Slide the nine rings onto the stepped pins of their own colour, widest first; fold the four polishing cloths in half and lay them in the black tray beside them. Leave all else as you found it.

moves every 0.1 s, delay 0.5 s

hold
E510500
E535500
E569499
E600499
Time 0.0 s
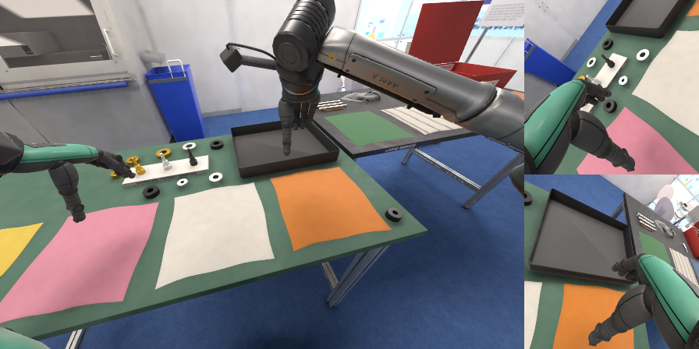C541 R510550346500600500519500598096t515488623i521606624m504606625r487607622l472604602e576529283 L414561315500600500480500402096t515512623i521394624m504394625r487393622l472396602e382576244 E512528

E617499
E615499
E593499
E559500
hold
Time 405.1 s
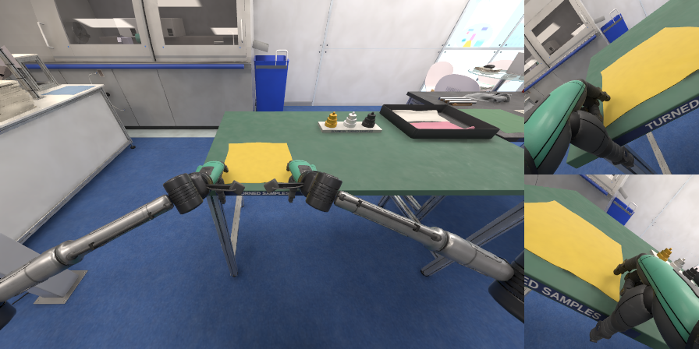C541 R518597356490592537499462593066t515492624i515601625m507544574r490540566l479539559e597570272 L466599354510592537501537407065t515508624i515400626m506457574r490460566l479461560e393573263 E500528

Li500497499
hold
Li500496499
R500500500 L500501500
R500501500 L500502500
R499502500
R499503500 L500502500i500501500
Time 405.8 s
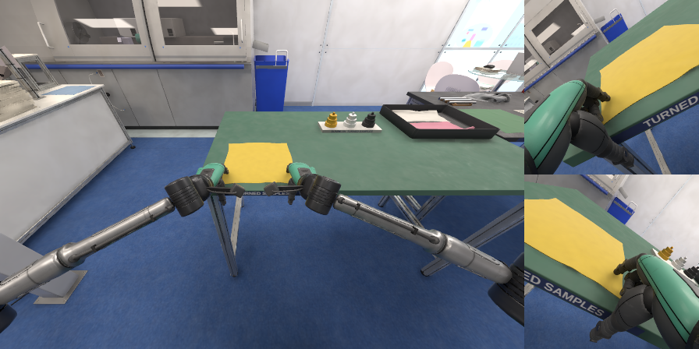C541 R518599356490592537499462593066t515492624i515602625m507544574r490540566l479539559e597570272 L466600355510592537501537407065t515508624i515400626m506457574r490460566l479461560e393573263 E500528

R500503500 L500503500
Ri501499501 L500503500
R500503501 L500503500i500503501
R500503501 L500503500
R500503500 L500503500i500505502
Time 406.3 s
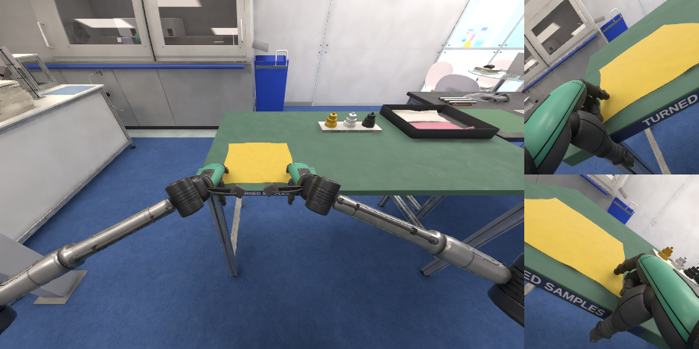C541 R518599356490592538499462592066t515492624i514602624m507544574r490540566l479539559e597571272 L466601355510592537501538407067t515508624i515396624m506457574r490460566l479461560e393574263 E500528

R500503498 L500503499
R500503496i501498501 L500503496i500507502
R500503493i501496501 L500503493
R500502491 L500503491i500509503
R499502489i500493502 L500502489i500511503
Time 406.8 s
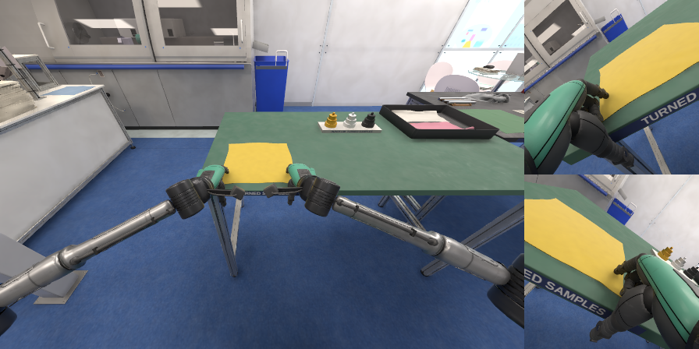C541 R518599356490592538499461592066t515492624i515603625m507544574r490540566l479539559e597571272 L466601355510592538501538408068t515508624i515395624m506457574r490460566l479461560e393574263 E500528

R499502489i500492503 L500502488i500513504
R500503489i500491503 L500502488i500514504
R500503489i500490503 L500503489i500514504
R500503489i499489503 L500503489i500515504
R499503488i499488503 L500503489i500515504
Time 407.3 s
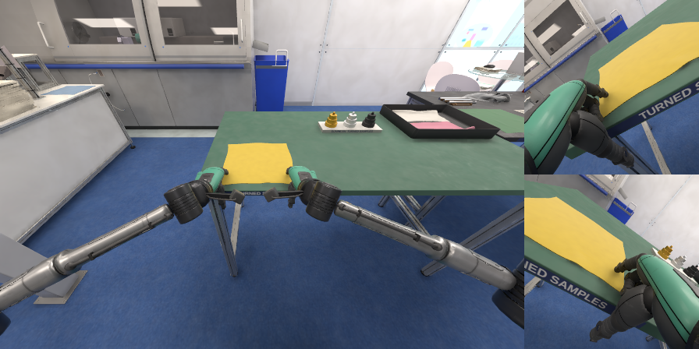C541 R518600353490592538499462592068t515492624i516606624m507544574r490540566l479539559e598571270 L466602351510592538501538408069t515508624i515393623m506457574r490460566l479461560e392574260 E500528

R500503488i499487503 L500503488i500516504
R500504488 L500504488i500517504
R500504488i500487504 L500504488i500518504
R500504488i500486504 L500504488
R500503488i501485504 L500503488i500518504
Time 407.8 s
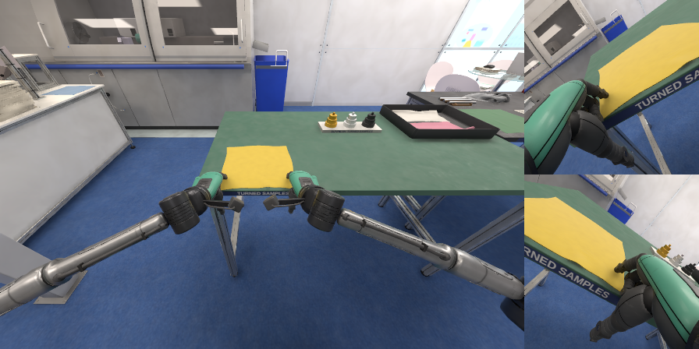C541 R518600347489592539499461592068t515492624i515605624m507544574r490540566l479539559e599572268 L466601345510592538501539408068t515508624i515394624m506457574r490460566l479461560e390574258 E500528

R500503488i501484504 L500504489i500519504
R499504489i501484504 L500504489
R499504491 L500504491i500519504
R500504493i500484503 L500504493
R500504495 L500504495i501519504
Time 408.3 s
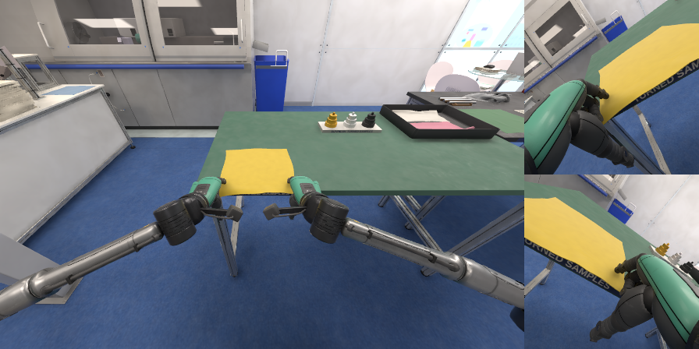C541 R518600341489592539499461592067t515492624i515604624m507544574r490540566l479539559e601572265 L466601340510592539501539408067t515508624i515396624m506457574r490460566l479461560e388574255 E500528

Ri500484503 Li501519504
Li501520504
hold
hold
R500495498t501505500i500493502 L500495497t500495500i500505501
